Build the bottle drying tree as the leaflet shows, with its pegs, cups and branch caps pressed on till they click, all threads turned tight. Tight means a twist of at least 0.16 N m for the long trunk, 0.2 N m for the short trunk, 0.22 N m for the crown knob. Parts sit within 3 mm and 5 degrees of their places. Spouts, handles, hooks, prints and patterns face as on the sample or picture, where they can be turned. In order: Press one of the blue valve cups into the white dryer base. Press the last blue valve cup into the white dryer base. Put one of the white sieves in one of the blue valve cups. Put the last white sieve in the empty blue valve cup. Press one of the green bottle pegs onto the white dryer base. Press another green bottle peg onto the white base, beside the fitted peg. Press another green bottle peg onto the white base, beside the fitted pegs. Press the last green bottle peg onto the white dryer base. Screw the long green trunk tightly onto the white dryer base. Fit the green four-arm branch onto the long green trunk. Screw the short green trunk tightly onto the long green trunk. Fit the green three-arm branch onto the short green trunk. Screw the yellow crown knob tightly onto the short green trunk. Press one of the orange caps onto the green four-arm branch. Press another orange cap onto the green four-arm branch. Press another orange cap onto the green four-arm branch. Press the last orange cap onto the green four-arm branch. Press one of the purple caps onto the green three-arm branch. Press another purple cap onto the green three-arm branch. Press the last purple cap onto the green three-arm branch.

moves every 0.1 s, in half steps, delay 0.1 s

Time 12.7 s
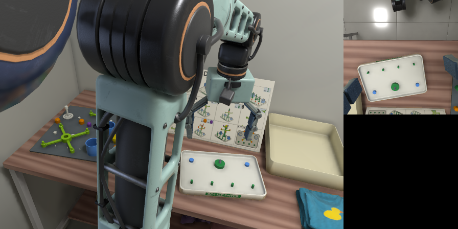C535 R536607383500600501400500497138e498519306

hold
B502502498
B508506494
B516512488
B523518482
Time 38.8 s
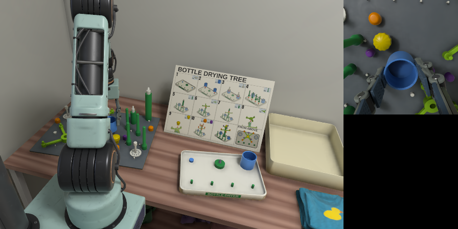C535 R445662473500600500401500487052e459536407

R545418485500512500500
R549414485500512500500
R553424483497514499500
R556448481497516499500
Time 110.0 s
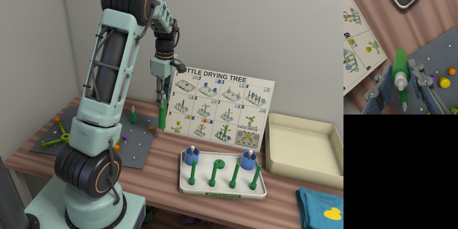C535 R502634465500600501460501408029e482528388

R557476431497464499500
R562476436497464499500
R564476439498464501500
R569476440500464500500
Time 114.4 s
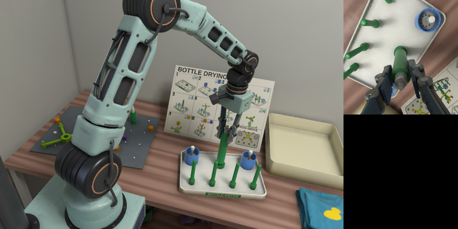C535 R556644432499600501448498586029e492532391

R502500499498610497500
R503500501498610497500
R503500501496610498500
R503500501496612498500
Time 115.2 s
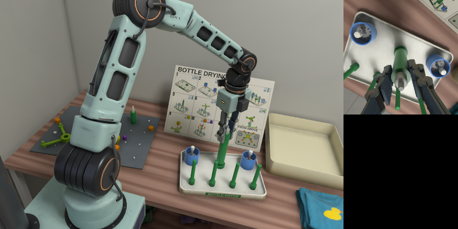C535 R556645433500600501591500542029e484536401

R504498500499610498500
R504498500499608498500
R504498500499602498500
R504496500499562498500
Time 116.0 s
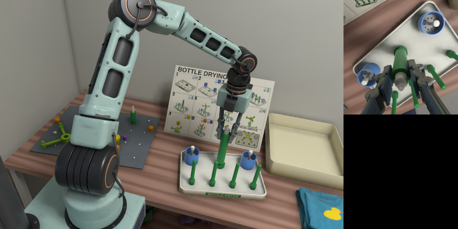C535 R556645433499600500589501454029e480540408

hold
hold
R499502503
R498502501500496500500
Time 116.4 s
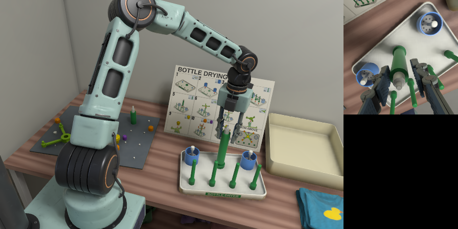C535 R556645433500600500589500454039e480539408

R497500499500484500500
R499500498500464500500
R499502498500434500500
R499502498498408501500
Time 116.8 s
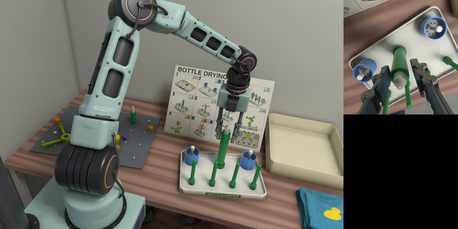C535 R556645433500600500598500481039e481538405

R500500500498396501500
R500500500499394503500
R500500500499394503500
R500500500500394500500
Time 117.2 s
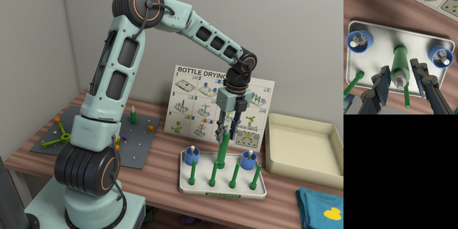C535 R556645432500600500582500557039e485535400

R500500500500392500500
R500500500499396503500
R500500500499396503500
R500502500501392502500
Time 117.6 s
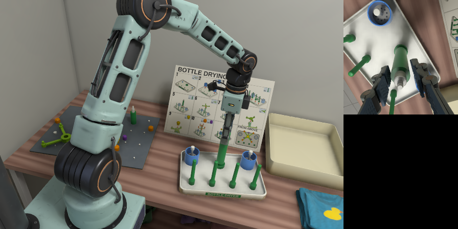C535 R556645433500600500514500599039e489533395

R500500500501394502500
R500500500498394501500
R498502501498396501500
R498502501501394502500
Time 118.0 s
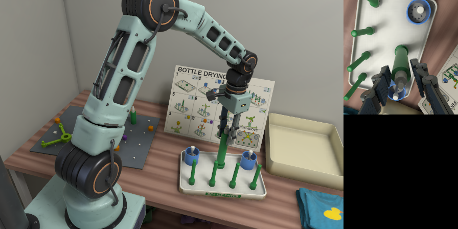C535 R556645433500600500438501579039e492532390

R500500500501394502500
R500500500500394500500
R500500500498394501500e510498489
R500500500499396503500
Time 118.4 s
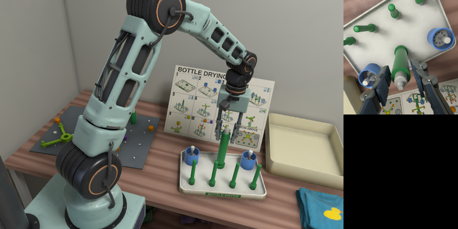C535 R556645432500600500400500509039e495532387

R500500500501394502500
R500500500501392502500
R498500501500394500500
R500502500500394500500
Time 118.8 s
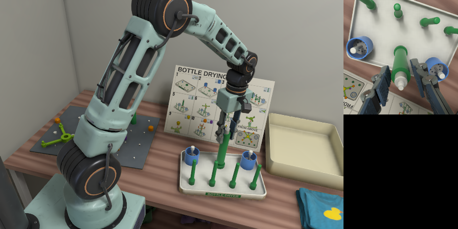C535 R556645433500600500425500434039e498532383

R500500500500392500500
R500500500499402503500
R500500500499438503500
R500500500500480500500
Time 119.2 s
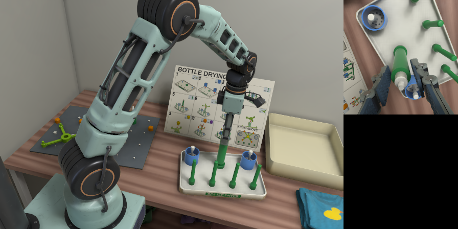C535 R556645432500600500482500402039e501532380

hold
hold
R500500500500500500461
hold
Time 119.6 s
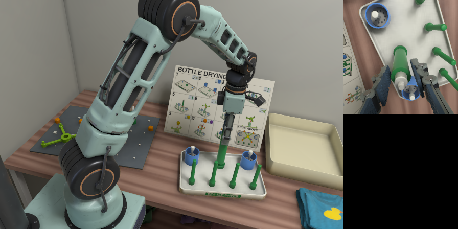C535 R556645432500600500483500401037e501532380

hold
hold
hold
hold
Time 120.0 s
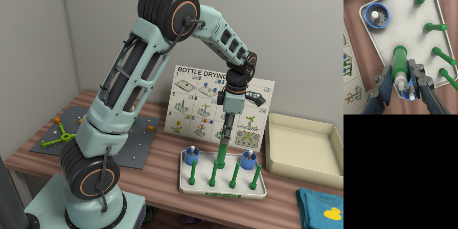C535 R556645432500600500483500401029e501532380

R500500500500508500500
R500500500500548500500
R500500500502588499500
R500500500501606497500
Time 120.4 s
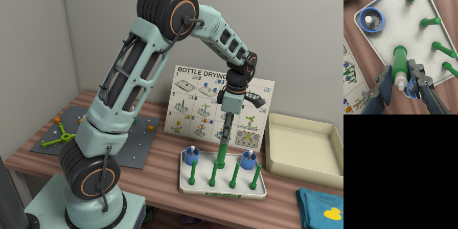C535 R556645432500600500451500413029e500532381

R500500500501608497500
R502500499501610497500
R502500499501610497500
R500500500500610496500
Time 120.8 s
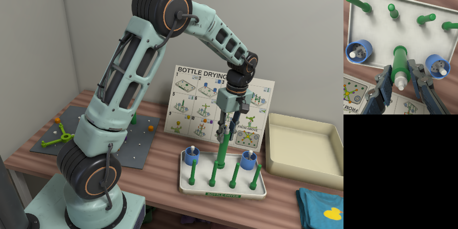C535 R556645433499600500403499478029e497532385

R500500500498610497500
R502500499498610497500
R502500499498610497500
R502500499498610497500
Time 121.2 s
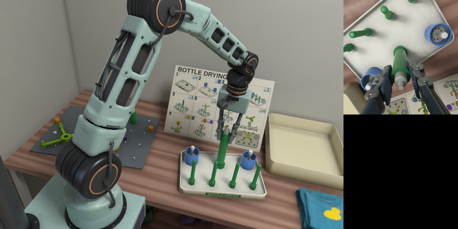C535 R556645433499600501418498558029e494532389

R502498499498608497500
R502498499498610497500
R502498499497608495500
R502498499495612496500
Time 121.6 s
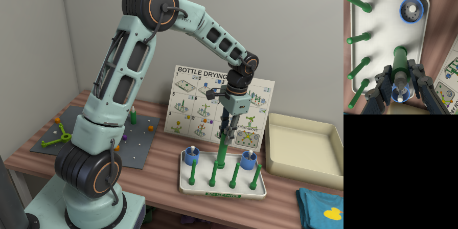C535 R556645433499600501487498599029e490533393

R502498499496612498500
R502498499497608499500
R502498499497608499500
R502496499497610499500
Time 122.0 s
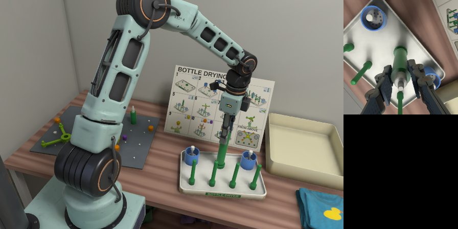C535 R556646433500600501565499576029e487534398

R502496499499612498500
R502496499499610498500e476516535
R502496499499610498500
R502496499499610498500
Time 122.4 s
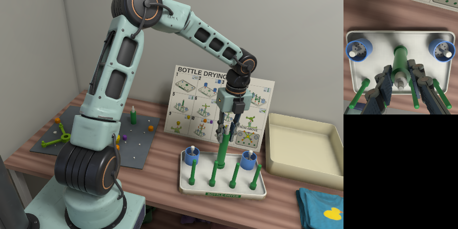C535 R556646433499600501600501502029e482537404

R502494499499602498500
R503494501499562498500
hold
hold
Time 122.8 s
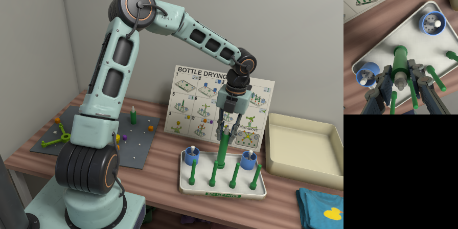C535 R556646433499600501589501454029e480540408

R502494499
R502494499499500498510
hold
hold
hold
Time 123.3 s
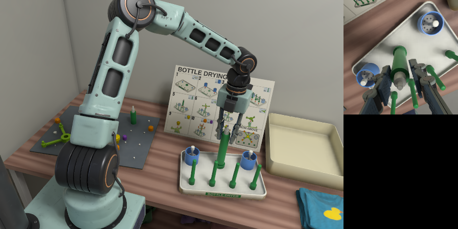C535 R556645432500600500589500454039e479540408

R498502501500496500500
R497502499500482500500
R499502498498464501500
R500500500498434501500
